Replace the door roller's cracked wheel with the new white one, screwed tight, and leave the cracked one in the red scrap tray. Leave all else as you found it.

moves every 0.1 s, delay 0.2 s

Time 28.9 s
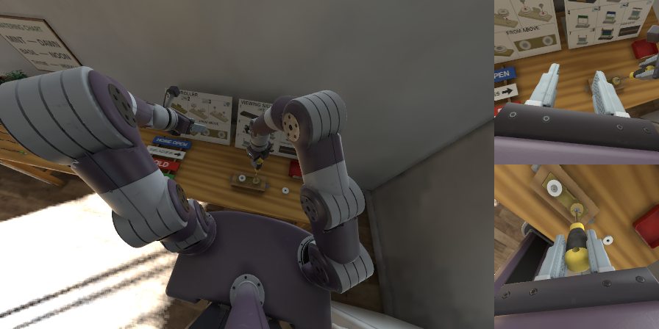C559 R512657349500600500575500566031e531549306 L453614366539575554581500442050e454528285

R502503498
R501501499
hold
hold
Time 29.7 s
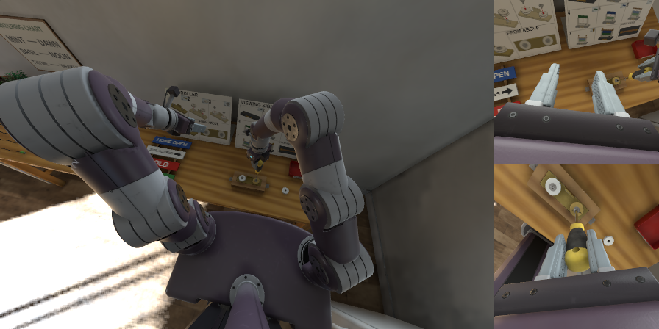C559 R513660349500600500574500567031e530550307 L453614366539575554581500442050e454528285

R500499499500448501500
R500499499499446501500
R501500499499446500500
R501500499500446500500
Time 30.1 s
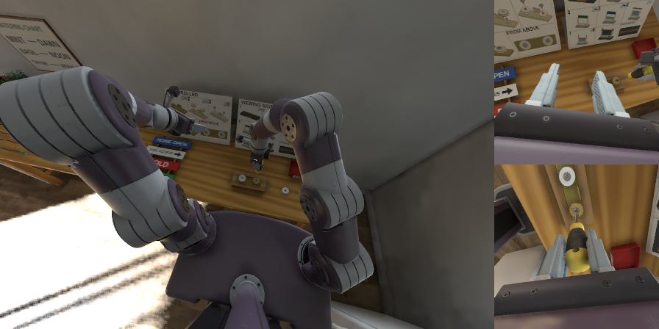C559 R513660349500600500509500600031e530550307 L453614366539575554581500442050e454528285

R500500499500446500500
R500500499500446500500
R500500499500446501500
R500500499500445501500
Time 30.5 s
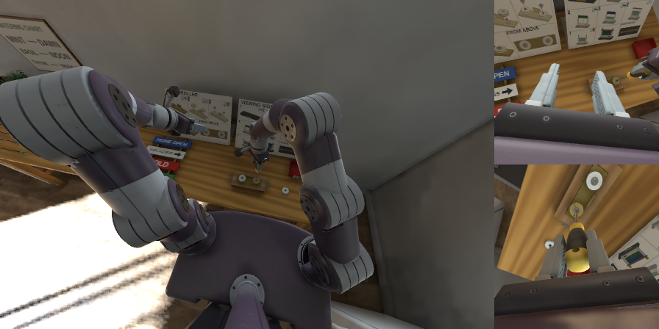C559 R513660349501600500433501574031e530551307 L453614366539575554581500442050e454528285

R500500499500445501500
R500500499500446501500
R501499499500446501500
R500499498500449501500
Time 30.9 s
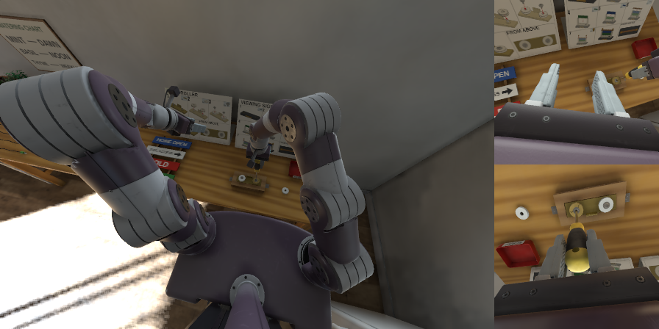C559 R512661349500600500400500501031e530551307 L453614366539575554581500442050e454528285

R500499498500468501500
R500499499500489501500
hold
hold
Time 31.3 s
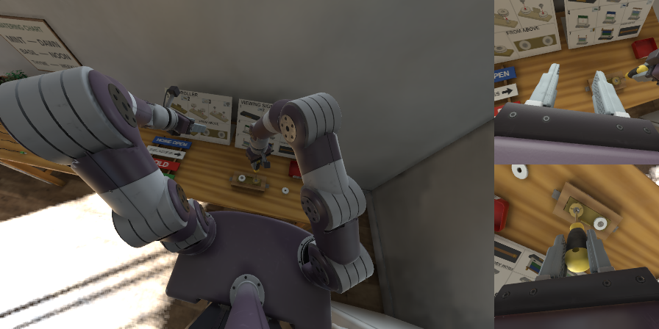C559 R513661349500600500412500453031e530551307 L453614366539575554581500442050e454528285

R500496499501504501500
R500493499501508501500
hold
R501499498500502500500
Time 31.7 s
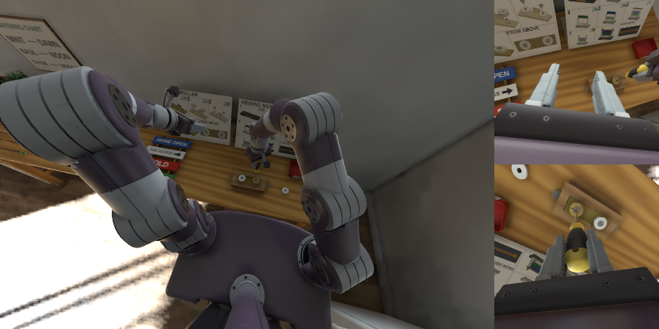C559 R512659349500600500409500459031e530550306 L453614366539575554581500442050e454528285

hold
hold
hold
hold
hold
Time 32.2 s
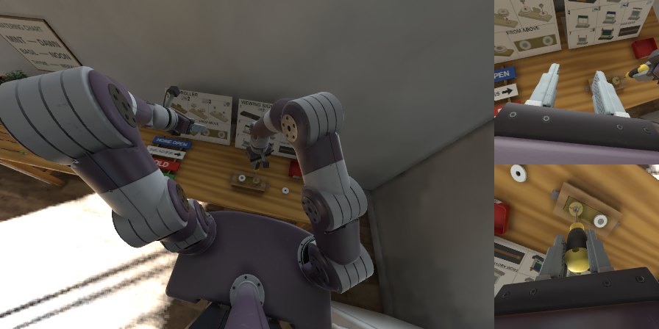C559 R512659349500600500408500460031e530550306 L453614366539575554581500442050e454528285

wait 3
R501499498
R501500497
R501501498500500499500
R501502499500496499500
R501502499500477500500
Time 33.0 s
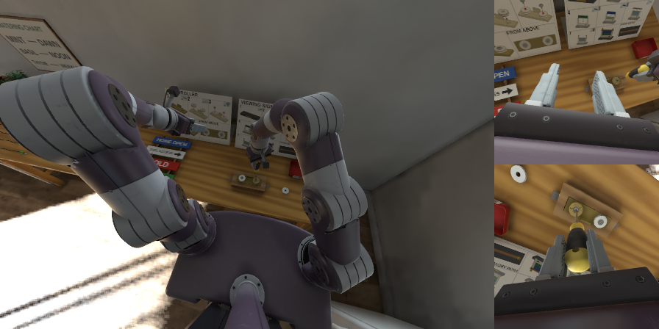C559 R513660348500600500408500460031e530550306 L453614366539575554581500442050e454528285

R501501498500456501500
R501500498500447501500
R501500498500446500500
R501501498499446500500
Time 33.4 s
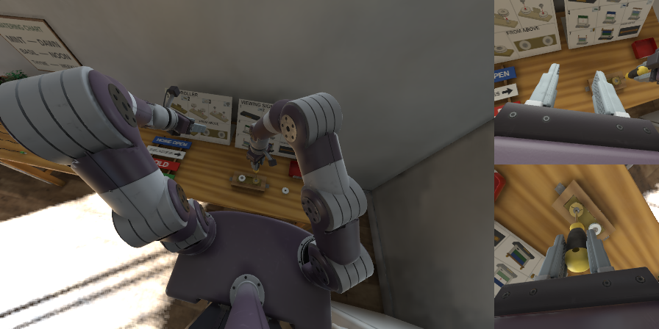C559 R513660348500600500443501418031e530550307 L453614366539575554581500442050e454528285

R501501498499445500500
R501502498499445500500
R501502498499446500500
R501502498499447501500
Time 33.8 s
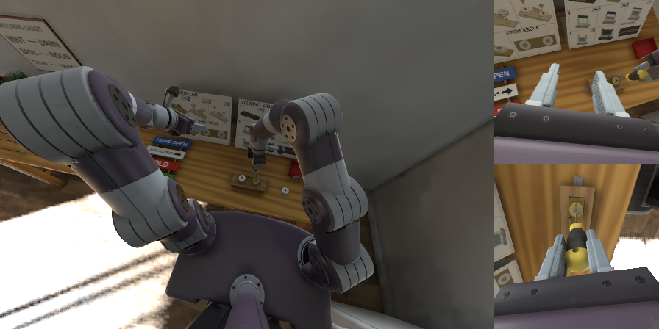C559 R513660348501600501523500403031e530550307 L453614366539575554581500442050e454528285

R501501498499449501500
R501501498499449500500
R501501498499453500500
R501501498499471500500
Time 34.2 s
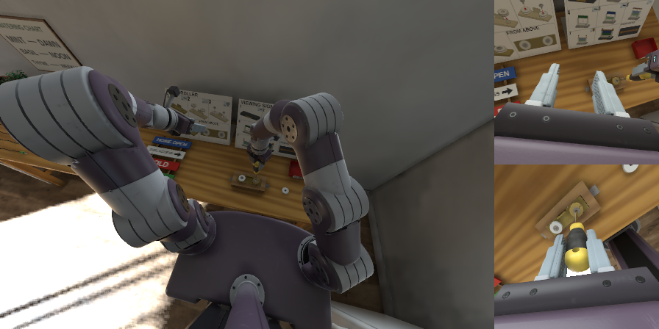C559 R513660349500600501586500448031e530550307 L453614366539575554581500442050e454528285

hold
hold
hold
R501501498499490500500
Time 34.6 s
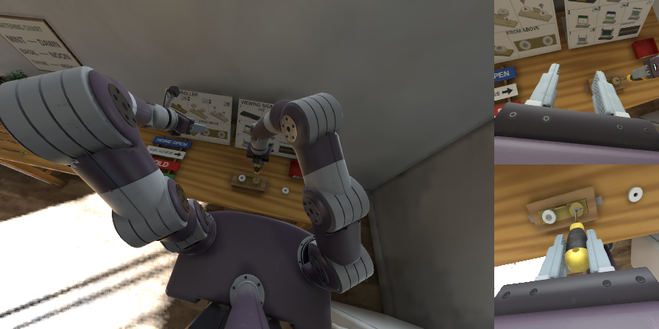C559 R513660349500600501596500472031e530551307 L453614366539575554581500442050e454528285

R501501499499480500500
R501501499499478501500
R502500499500480501500
R501497499500491500500
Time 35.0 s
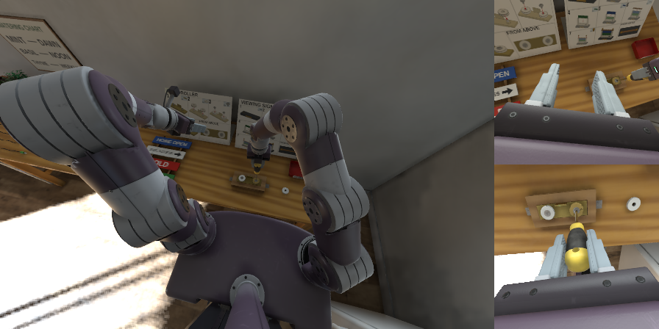C559 R513660349500600500600500495031e530551307 L453614366539575554581500442050e454528285

R501494499500507500500
R500494498500528500500
R501497498500545500500
R501499498500552500500
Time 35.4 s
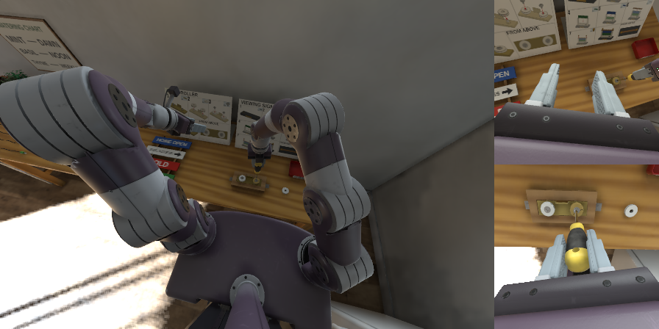C559 R513659349500600500599500484031e531550306 L453614366539575554581500442050e454528285

R500499499501552500500
R500499499501552499500
R500499498500553499500
R500499498500553500500
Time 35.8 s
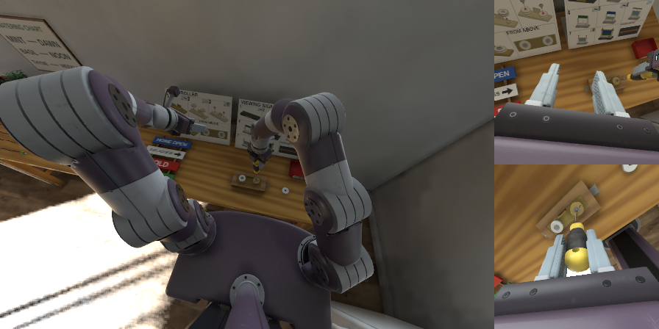C559 R513659349500600501558500419031e531550306 L453614366539575554581500442050e454528285

R501498498500553500500
R501499499500553500500
R500499499500553500500
R500499498501553500500
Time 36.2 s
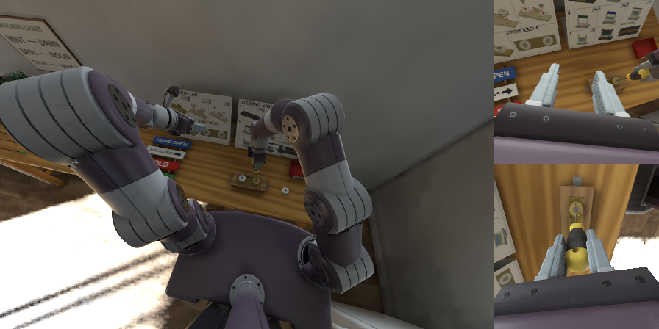C559 R513659349500600500481500402031e531550306 L453614366539575554581500442050e454528285

R500499498501553500500
R500499499500553500500
R501499499500553500500
R501499499500553500500
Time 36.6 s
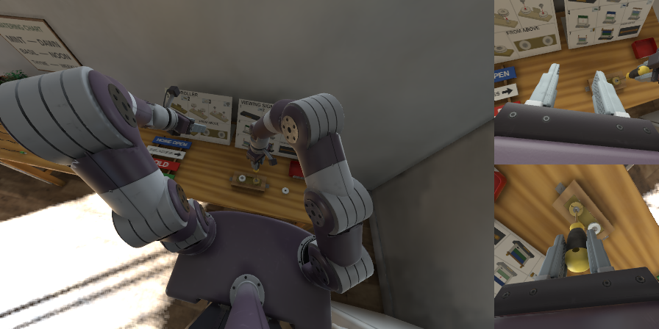C559 R513659348500600500416500446031e530550306 L453614366539575554581500442050e454528285

R500499500501553500500
R500499500501553500500
R501499499501553500500
R501499499501553500500
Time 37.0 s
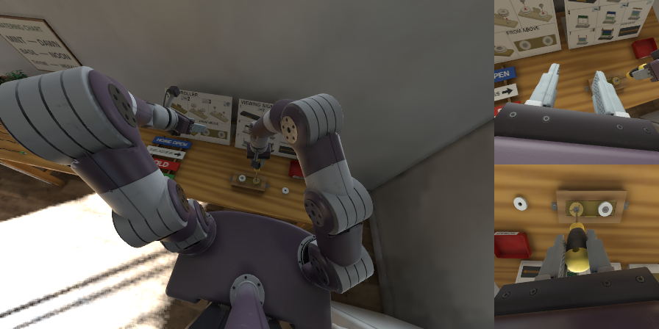C559 R512659349501600500403501525031e530551306 L453614366539575554581500442050e454528285

R501499499501553500500
R501498499500553501500
R501498499500553501500
R501499499501553500500
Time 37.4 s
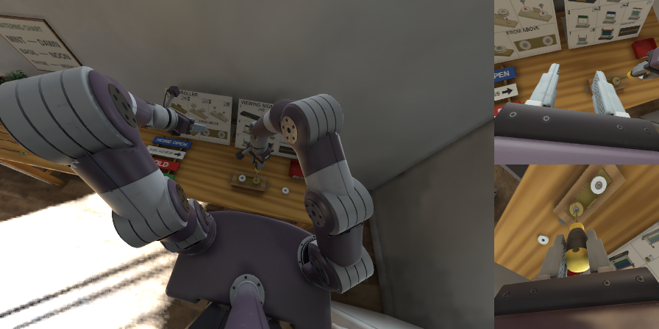C559 R513659349500600499451500587031e531551306 L453614366539575554581500442050e454528285

R501500499501550499500
R501502499500531500500
R501505499500506500500
R501504499500478500500
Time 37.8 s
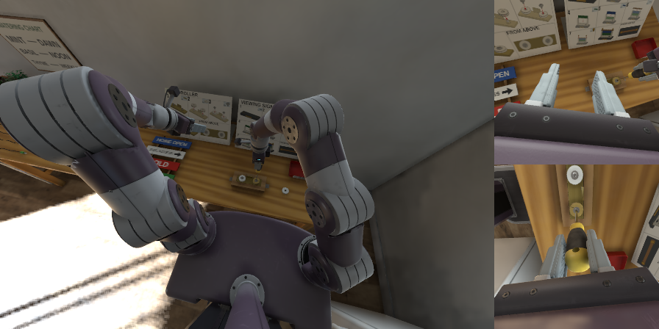C559 R513660349500600499516501599031e531551306 L453614366539575554581500442050e454528285

R500501498500457500500
R500501498500448500500
R500501498500445501500
R501501499499445501500
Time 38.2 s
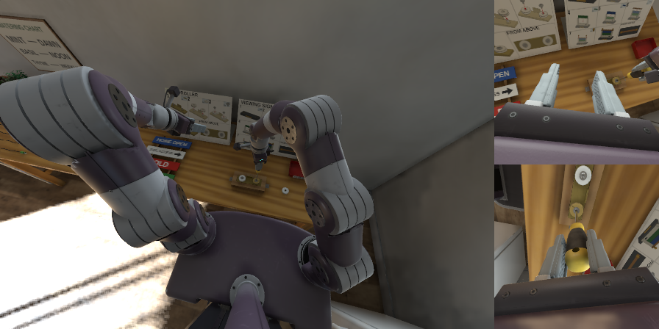C558 R513660349501600500464500593031e530552307 L453614366539575554581500442050e454528285

R501501499499445500500
R500501498500445500500
R500501498500445500500
R501501498500445501500
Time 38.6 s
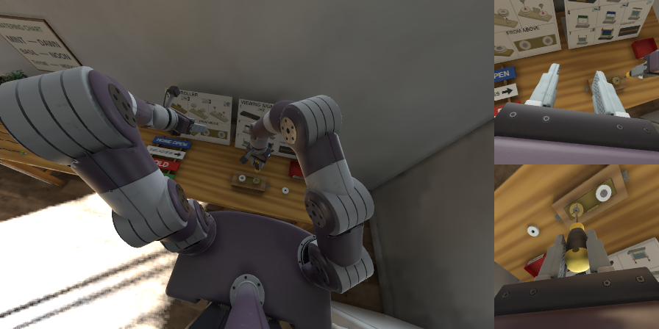C559 R512660349501600500407501537031e530552306 L453614366539575554581500442050e454528285

R502501498500445501500
R501501499500445501500
R501501499500445500500
R501501499500445500500
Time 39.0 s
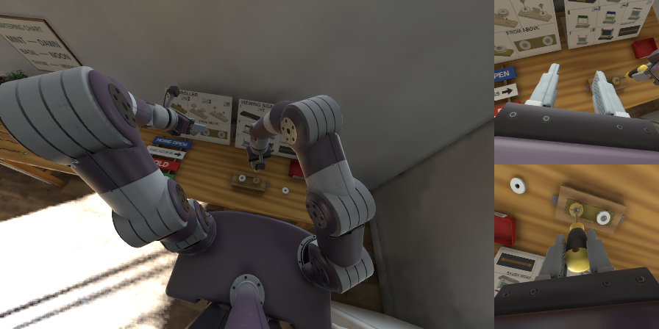C558 R513660349500600500410500457031e530551306 L453614366539575554581500442050e454528285

R501501499500445500500e499498503 Le500501500
R501501499500445500500
R501501499500445501500
R501501499500445501500
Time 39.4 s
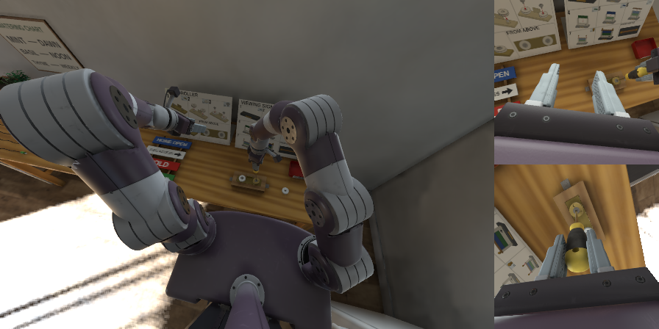C558 R513661348501600500471501404031e530551307 L453614366539575554581500442050e454528285

R501501499500446500500
R501501499500445500500
R501501500500445500500
R501501500499445501500
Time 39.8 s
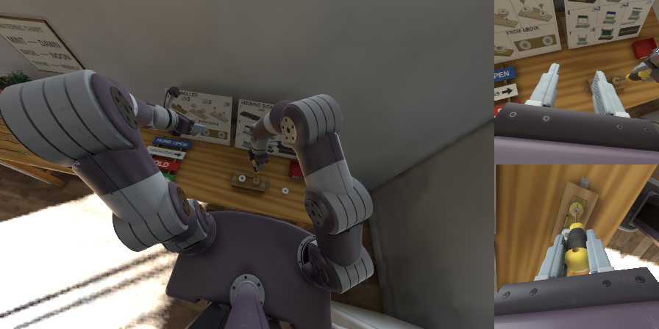C558 R513661349500600501551500414031e530551307 L453614366539575554581500442050e454528285

R501501499500445501500
R501501499500446501500
R500501499500449500500
R500501499500468500500
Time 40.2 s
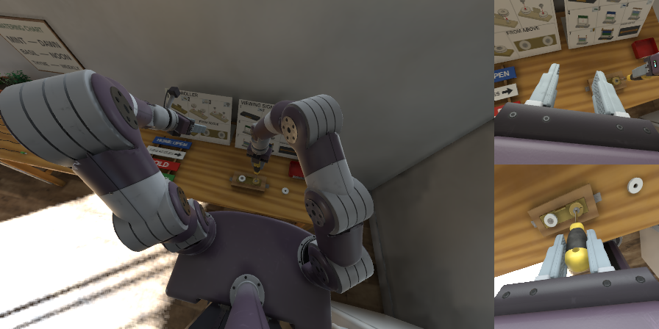C558 R513661349500600500598500479031e531551307 L453614366539575554581500442050e454528285

hold
hold
R501501499500499501500
hold
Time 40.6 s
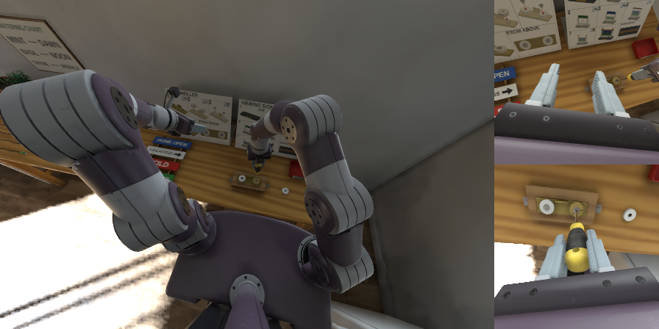C558 R513661349500600500600500506031e531552307 L453614366539575554581500442050e454528285

hold
R500497498501504500500
R501494498501511500500
R501494498500528500500
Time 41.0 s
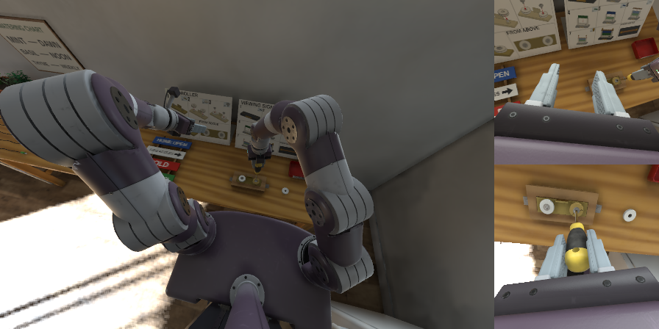C559 R513661349500600500600500505031e531551306 L453614366539575554581500442050e454528285

R501497498500545500500
R501499498500552500500
R500499498500553500500
R500499498500553500500
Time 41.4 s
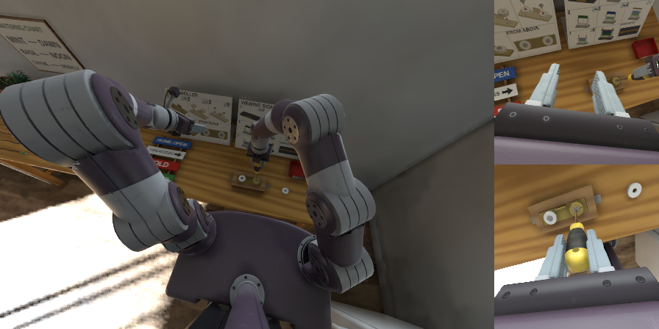C559 R513659349500600500585500448031e531550306 L453614366539575554581500442050e454528285

R500499498500553500500
R501499499500553500500
R501499499500553499500
R500499498500553499500
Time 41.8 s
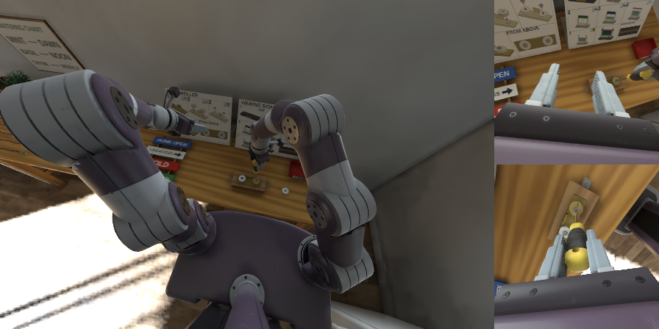C559 R513659348500600500521500402031e531551306 L453614366539575554581500442050e454528285

R500499498501553500500
R500499499501553500500
R500499499500553500500
R500499499500553500500
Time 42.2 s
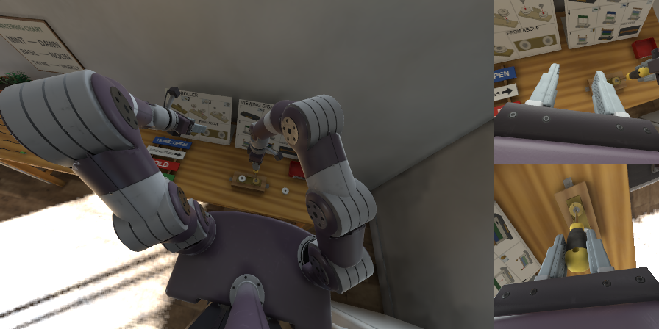C559 R513660348501600500444500417031e531551305 L453614366539575554581500442050e454528285

R501499499501553500500
R501499499501553500500
R501499499500553500500
R501498499500553500500
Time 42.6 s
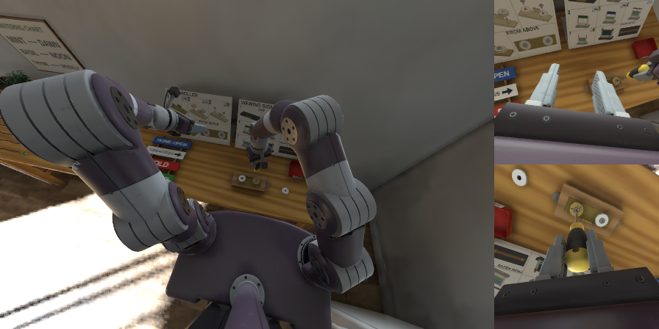C559 R513660348501600500401501484031e530551306 L453614366539575554581500442050e454528285

R500499500501553500500
R500499500501553500500
R501499499501553500500
R501498499501553500500
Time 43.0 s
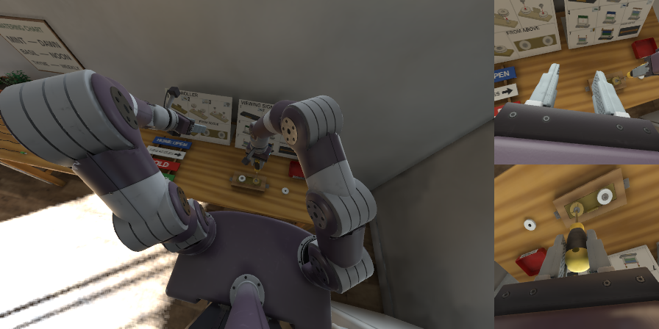C559 R512660349500600499421501561031e530551306 L453614366539575554581500442050e454528285

R501499499501553500500
R501499499501553500500
R501499499501549500500
R501502499501531500500
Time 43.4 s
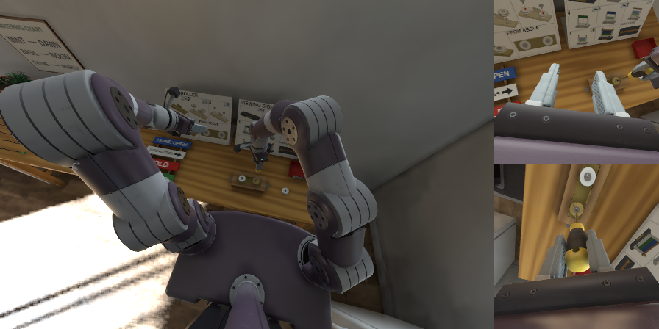C559 R513660349500600500490500599031e531551306 L453614366539575554581500442050e454528285

R501505498500507500500
R501504498500478500500
R501502498500456500500
R501501498500447500500
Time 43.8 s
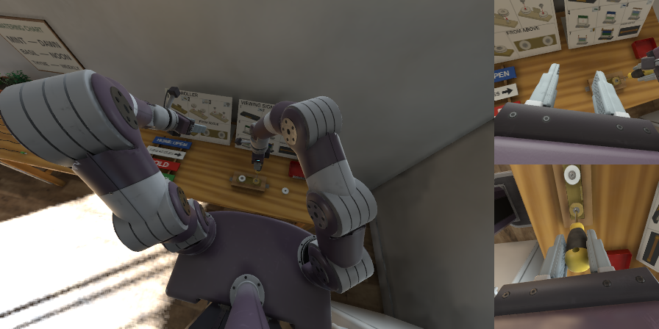C559 R513661349500600500502500600031e531552306 L453614366539575554581500442050e454528285

R501501499500446500500
R500501499499445500500
R500501498500445500500
R501501498500445500500
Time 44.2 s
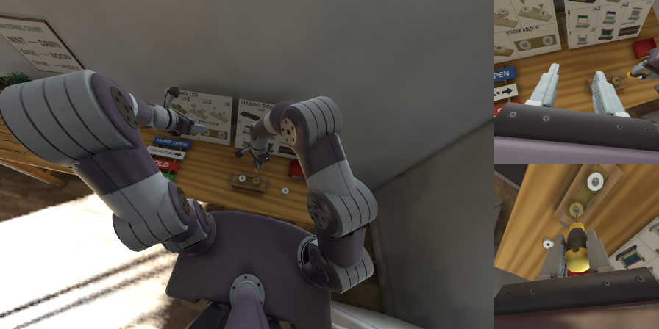C558 R513661349500600500429500571031e530552306 L453614366539575554581500442050e454528285

R501501498500445500500
R501501499500445500500
R501501499500445500500
R501501499500445500500
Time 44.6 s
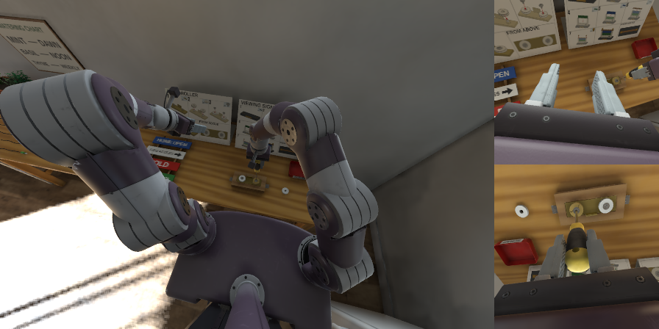C558 R512661349500600500400500496031e530552306 L453614366539575554581500442050e454528285

R501501499500445500500
R501501499500445500500
R501501499500445500500
R502501499500445501500
